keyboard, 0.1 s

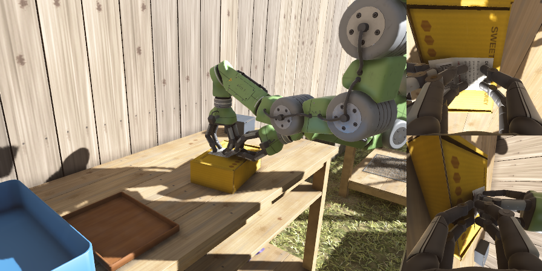R 128 376 969, -75 49 45, -42 -87 25, 0, tips 18 -7 147, 18 8 147, -18 8 146, -18 -6 147. L 65 385 1007, 0 100 0, -86 0 52, 21, tips 18 18 146, 18 -19 146, -18 -19 146, -18 18 146. Base. Camera 480, 0 32 95, 100 0 0

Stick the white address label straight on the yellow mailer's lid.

R> z2 thumb 0 -2 0 index 0 1 0 middle 0 1 0
